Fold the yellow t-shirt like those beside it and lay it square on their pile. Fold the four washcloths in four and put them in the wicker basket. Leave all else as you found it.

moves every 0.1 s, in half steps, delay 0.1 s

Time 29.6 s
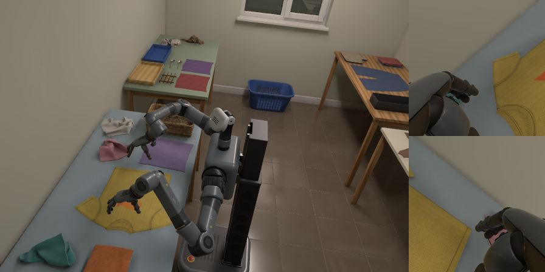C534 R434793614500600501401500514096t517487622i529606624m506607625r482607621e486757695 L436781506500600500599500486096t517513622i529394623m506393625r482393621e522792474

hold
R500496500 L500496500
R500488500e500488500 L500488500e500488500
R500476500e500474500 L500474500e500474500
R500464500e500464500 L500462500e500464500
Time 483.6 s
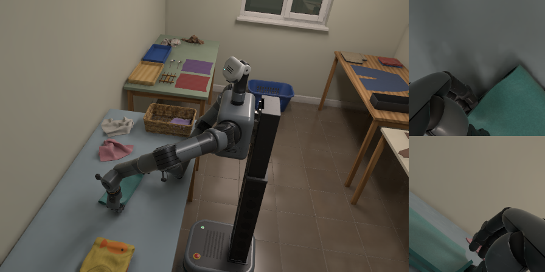C534 R434813606435574516428433519027t517525623i526569625m506568624r486566621e522771673 L417813547521567571519426564027t517476624i526431624m506432624r486433621e480705506

R523496497 L498496482t500499500
R527496498 L498492479e504494496
R530494498 L496490475e504492496
R530490495 L495488473
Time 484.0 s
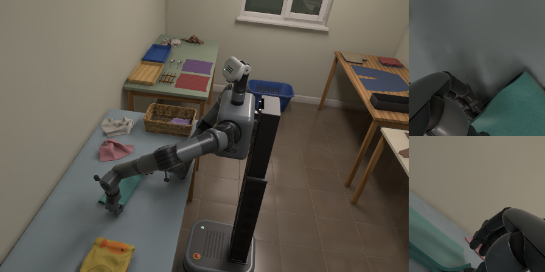C534 R439812606435574516428433518028t517525623i526569625m506569624r485569621e524773674 L417812542521567571519426564028t517475624i525431625m506431624r486432621e481704505

R530486495 L498484470
R527482495 L502480472
R521472495 L502472477
R516470498e497498511 L502468483
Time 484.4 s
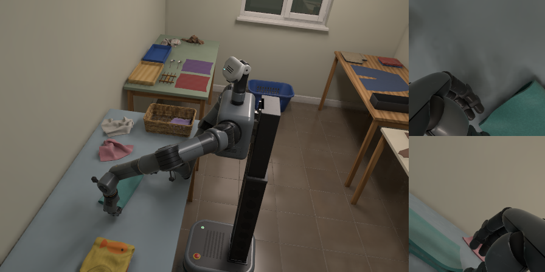C534 R445808605435574516428433519027t517525623i525569625m506569624r485569621e527773676 L417808536521567571519426564027t517475624i525431625m506431624r486432621e483702502

R507480501 L503478491
hold
hold
hold
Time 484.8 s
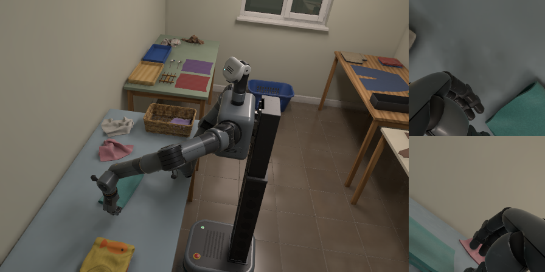C534 R447805605435574516428433519027t517525623i525569625m506569624r485569621e526773677 L417804535521567571519426564027t517475624i525431625m506431624r486432621e485700501

hold
hold
hold
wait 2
L503500500 B504500501
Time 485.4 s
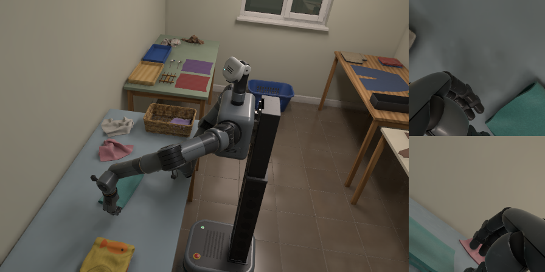C534 R446805605435574516428433519027t517525623i525569625m506569624r485569621e526773677 L417804535521567571519426564027t517475624i525431625m506431624r486432621e485700501

B517500501
B532500500
R492506500500500497500 B542500500
B542500500
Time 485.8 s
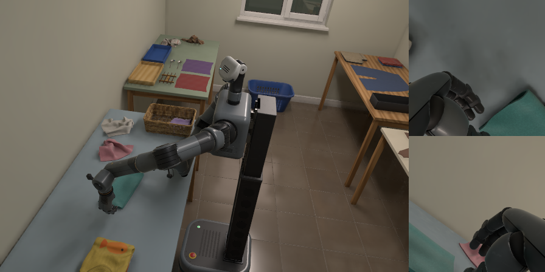C534 R436805606435574516428433518027t517525623i525569625m506569624r485569621e514773678 L406804536520567571519426564027t517475624i525431625m506431624r486432621e474700502

R496502502 L496502502 B533500500
B516500500
hold
hold
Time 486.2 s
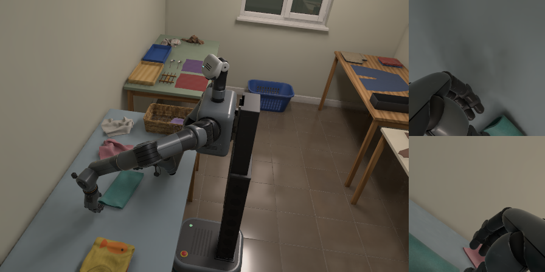C534 R425806608436575516427434519027t517525623i525569625m506569624r485569621e506773680 L395805538521567571518426564027t517475624i525431625m506431624r486432621e465700504

hold
hold
hold
hold
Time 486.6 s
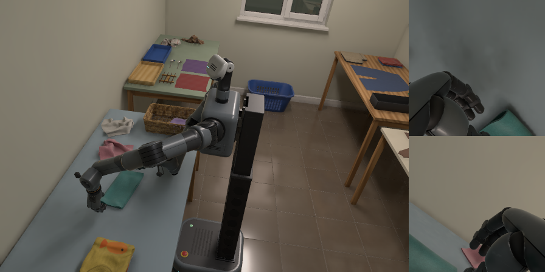C534 R426805608435575516428433518027t517525623i525569625m506569624r485569621e506773680 L397805537521567571519426564027t517475624i525431625m506431624r486432621e465700504

hold
hold
R501496501500498500500t500494500i500505500m500505500r500505500 L506492500497504503500t500505500i500495500m500495500r499495500
R497494503500496497500t500492500i501508500m500508500r499508500 L504490501494508503500t500508500i501492500m500492500r499491500
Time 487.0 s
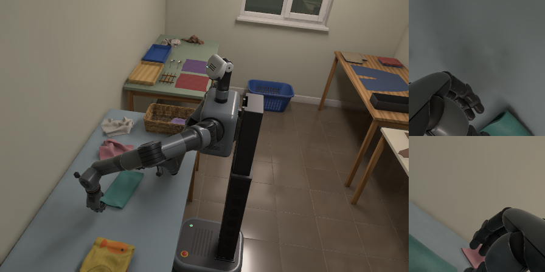C534 R427805608435574516428433518030t517524623i526570625m506570624r485570621e506773680 L398804537521568571520426564029t517476624i526430625m506430624r485430621e465700503

R497492503498496496500 L507488501493512504500
R500490503498496496500 L510486501493512504500
R502488504500496494500 L510480501492514506500
R500488503500494494500 L511480500489514506500
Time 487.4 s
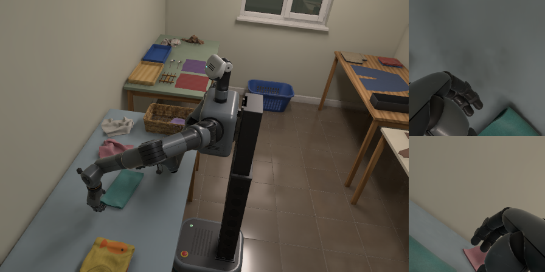C534 R426803608437577514425436516043t517517623i526577625m506577624r485577621e506772683 L399801537525572565529431566043t517483624i526424625m506423624r485423621e467696502

R499488501500494494500 L513480501489516506500
R497488503500494494500 L513482501489516506500
R499488501498494493500 L511480503489518506500
R499488501498494493500 L514480502489518506500
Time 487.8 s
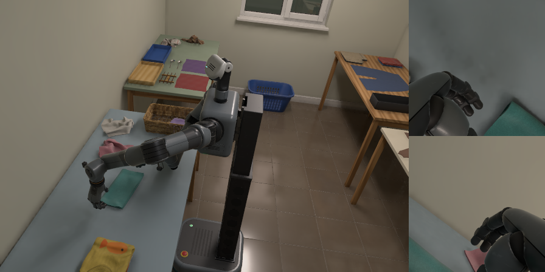C534 R426800608441580510421440513043t517517623i526577625m506577624r485577621e506771685 L402797537529579555540438568043t517483624i526423625m506423624r485423621e470693500

R497488503498492493500 L513480504487520507500
R497488503498492493500 L513482504487520507500
R497490503498492493500 L513484504486522509500
R497490503498492493500 L516488504486522509500
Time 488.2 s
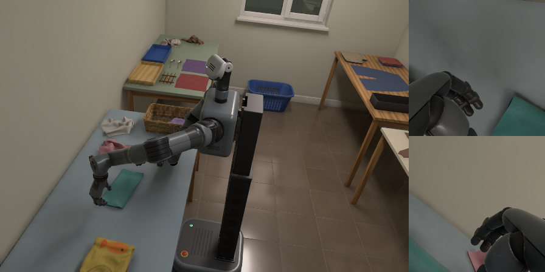C534 R426798609444583506418444509043t517517623i526577625m506577624r485577621e505769689 L405793538531585542554448566043t517483624i526423625m506423624r485423621e473690499

R496490502500490492500 L514490505489524509500
R496492502500490492500 L514492505492524509500
R494492500500488492500 L514494505493526510500e517488491
R494492500501486490500 L514494505495528511500
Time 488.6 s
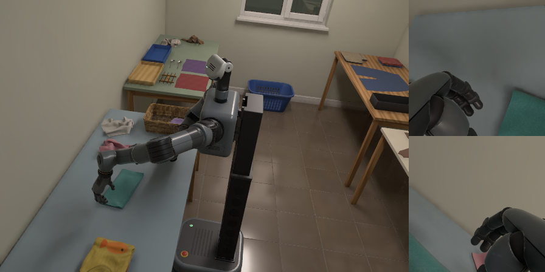C534 R425796609449586502414449502043t517517623i526577625m506577624r485577621e504767692 L408791538532590530568457559043t517483624i526423625m506423624r485423621e475688497

R493492499501486490500e486480520 L514494508495530511500
R493492499501486490500 L517496508496530510500
R490494499501486490500 L516496509497530511500
R490492499501486490500 L516496509496530513500
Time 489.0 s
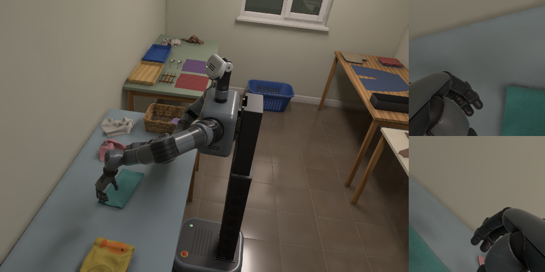C534 R423795608456590498411456492043t517517623i526577625m506577624r485577621e502764696 L411790540529594519583465543043t517483624i526423625m506423624r485423621e479687494

R490492499501486490500 L517496511496530513500
R490494496501484490500 L516496512496532513500
R489494495501484490500 L516496512496532513500
R487494496500484489500 L515498514496532513500
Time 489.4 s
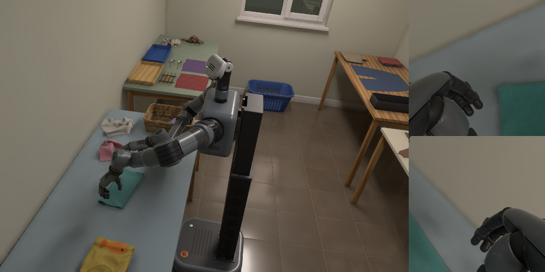C534 R421794608463593494409463481043t517517623i526577625m506577624r485577621e499760698 L415790542523597509594475523043t517483624i526423625m506423624r485423621e484688491

R487494496500484489500 L516498515495532511500
R487496496501484490500 L516498515495532511500
R487498496501484490500 L515498514497532511500
R487498496501484490500 L515500514499534510500
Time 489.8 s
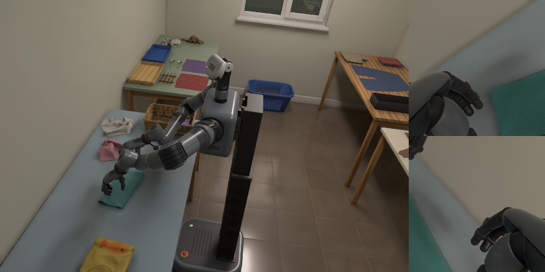C534 R419793607471595491409470470043t517517623i526577625m506577624r485577621e495756700 L418789545516599501599484500043t517483624i526423625m506423624r485423621e488689489

R487498493503482491500 L515502514500536508500
R486500492504482493500e473470505 L513502515502536507500
R486502492505480494500 L513502515503534506500
R486502492504480493500 L513504515504534504500
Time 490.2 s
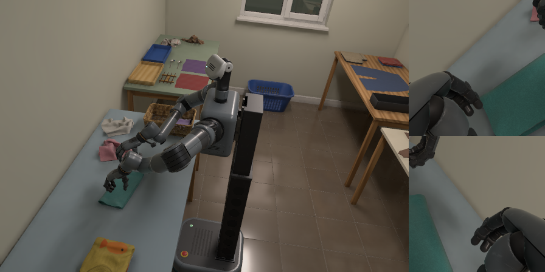C534 R416793605478597491413476457043t517517623i526577625m506577624r485577621e490750701 L420790548510599498596489474043t517483624i526423625m506423624r485423621e491689488

R484502491503482494500 L513504515504536504500
R486502489503482494500 L512504517504534504500
R485502486503480494500 L512506517504534504500
R485504486503480494500 L513508518503534506500
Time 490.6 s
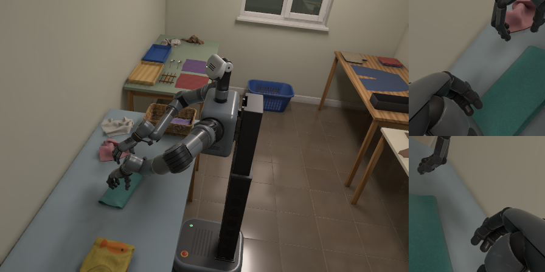C534 R413794602484598490419481444043t517517623i526577625m506577624r485577621e485744700 L423791552507600498586493449043t517483624i526423625m506423624r485423621e492690487

R484506488505482494500 L512508519503534506500
R485504486504482493500 L510508518503534503500e493504502
R487504485503482494500 L509508517503534503500
R485504486503482494500 L510508518502532504500
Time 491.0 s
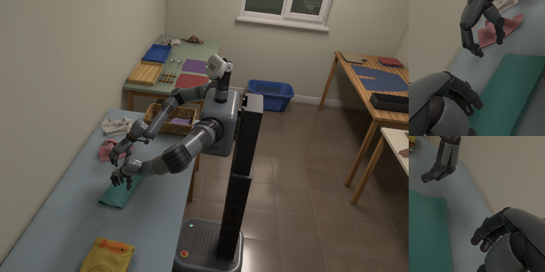C534 R410796599489599492427487433043t517517623i526577625m506577624r485577621e479738697 L425793556503600499570497429043t517483624i526423625m506423624r485423621e490690488

R487504485503482494500 L509508520503532506500e483496509
R488506483504482496500 L509510520503532503500e478494512
R490506485504482496500 L508510518501532501500e474486516
R490506485504484496500e475468477 L506508517500532500500e465480522
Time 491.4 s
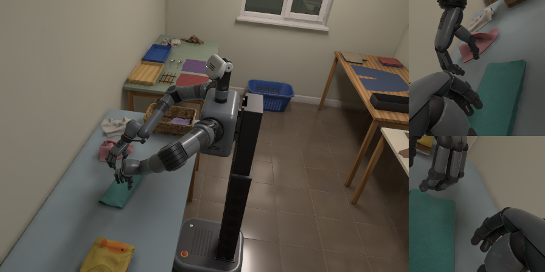C534 R408797596494600494437491423043t517517623i526577625m506577624r485577621e473733693 L427795560500600500551500414043t517483624i526423625m506423624r485423621e485689491

R491506483503484497500 L506508517500532500500e464488524
R490506485503482497500 L506508520500530500500e472502515
R491508483503482497500 L508510518500528500500e482516508
R491506483504484498500 L509510517500528500500
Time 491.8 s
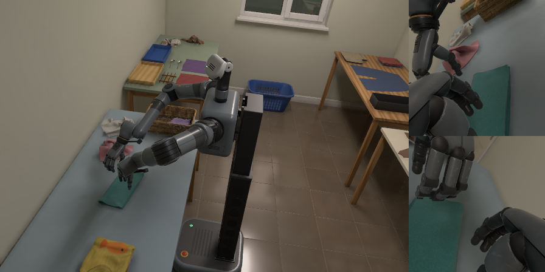C534 R406799593497600495447494415043t517517623i526577625m506577624r485577621e469727687 L428797563500600500531500405043t517483624i526423625m506423624r485423621e480689494

R492508482504484498500 L506510517500528500500
R492508482504486498500 L505510518500528500500
R494508483501486499500 L505512518500526500500
R495510485501486499500e489492471 L505514518500524500500
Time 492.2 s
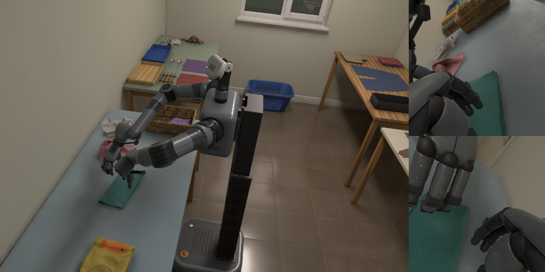C534 R404801589498600498457497410043t517517623i526577625m506577624r485577621e466726681 L429799567499600500511500401043t517483624i526423625m506423624r485423621e476693495

R494510483503488500500e492496471 L503514517500522500500
R495512482504488498500e493504466 L502514516500520500500
R497514483503488497500e498506470 L503516514500520500500
R498512484501488499500 L503516514500520500500
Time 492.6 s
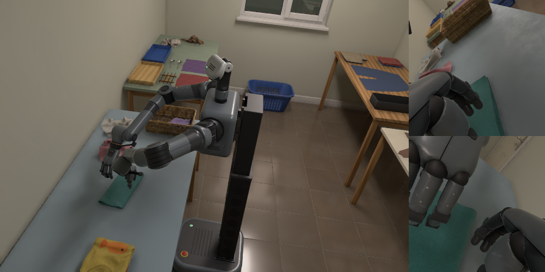C534 R403803585499600500465500406043t517517623i526577625m506577624r485577621e465726674 L429803570499600500495500400043t517483624i526423625m506423624r485423621e471697498

R500516486500490500500 L502520516500516500500
R500520486500492500500 L503526517500514500500
R497520486500492500500 L503528514500514500500
R498518487500494500500 L502524513500512500500
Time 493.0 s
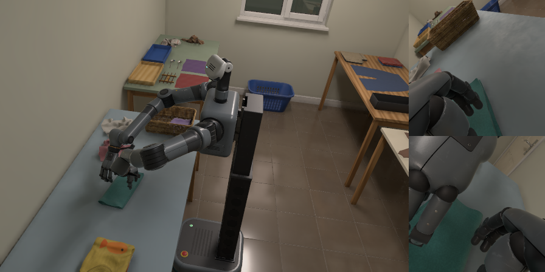C534 R403807582500600500472500404043t517517623i526577625m506577624r485577621e465729668 L430808574500600500483500401043t517483624i526423625m506423624r485423621e467702501

R500512492500496500500 L502514507
L500504503500502500500
hold
R501500501
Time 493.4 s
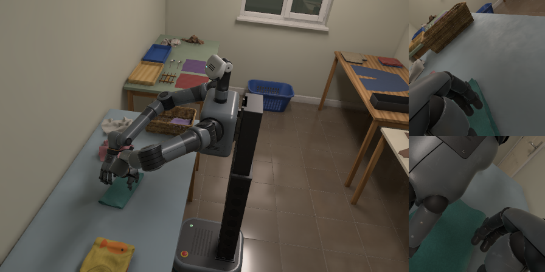C534 R403809581500600500474500403043t517517623i526577625m506577624r485577621e465730666 L430810575500600500480500402043t517483624i526423625m506423624r485423621e466703502

hold
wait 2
R499500501 L500500500
hold
hold
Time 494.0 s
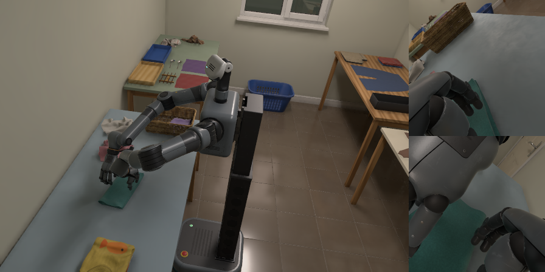C534 R402809581500600500474500404043t517517623i526577625m506577624r485577621e465731666 L430810575500600500480500402043t517483624i526423625m506423624r485423621e466703502

hold
R503504497 L494506500
R505510494500498500500 L492510500500498500500
R505514494 L489514500e493508507
R505514494500498500500 L487514502500498500500e489506512
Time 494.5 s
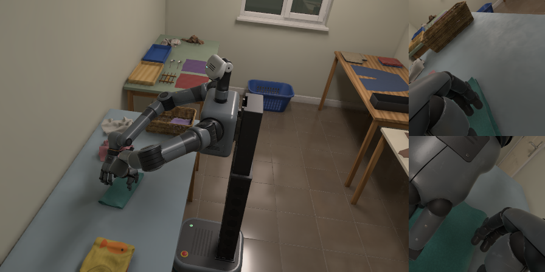C534 R403811581500600500474500403043t517517623i526577625m506577624r485577621e465732665 L429811575500600500481500402043t517483624i526423625m506423624r485423621e465705503

R505514494500496500500 L489514503501498499500
R505512494 L489512503
L494506500501498501500
hold
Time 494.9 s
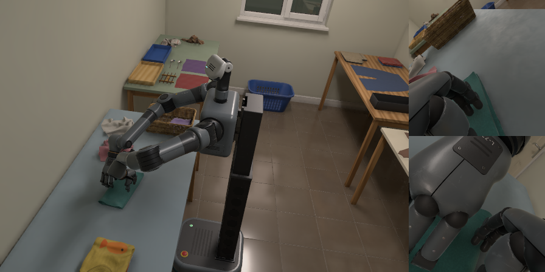C534 R404813579500600500476500403043t517517623i526577625m506577624r485577621e466733663 L426814575501600500482500402043t517483624i526423625m506423624r485423621e464707505

hold
hold
hold
R500502500 L499502501
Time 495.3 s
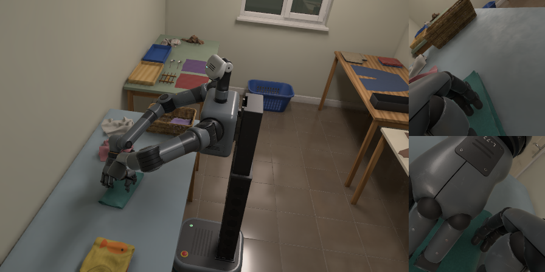C534 R404813579500600500476500403043t517517623i526577625m506577624r485577621e466733663 L426814575500600501483501401043t517483624i526423625m506423624r485423621e464707505

R500508500 L499508501499500499500
R501516501 L500516500
R501520501 L500520500
R499522501 L500520500
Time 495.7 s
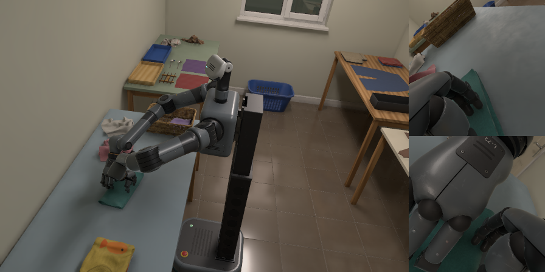C534 R404816579500600500476500403043t517517623i526577625m506577624r485577621e467735662 L426817575501600500483500401043t517483624i526423625m506423624r485423621e463709506

R499516501 L500514500
R501510501 L500510500
R500510503 Li500499500
Rt500499501 L499506499
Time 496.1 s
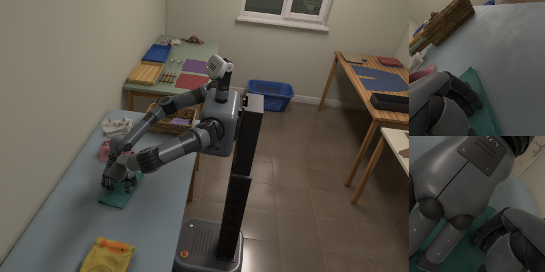C534 R404817579499600500476499403043t517517623i526576625m506577624r485577621e467736661 L426818575500600500483500401043t517484624i526424624m506424624r485423621e463710506

Rm500500501 Lm500499501
hold
Rt501499500i500501500 Lm500499501
hold
Rm500501500 Li500498501
hold
Rt500503500i500498500m500497500r500497500 Lt500497500i500502500m500502500r500503500
Rt500505500i500496500m500495500r500495500 Lt500495500i499506500m500505500r500505500
Rr500495500 Lm500505500r500505500
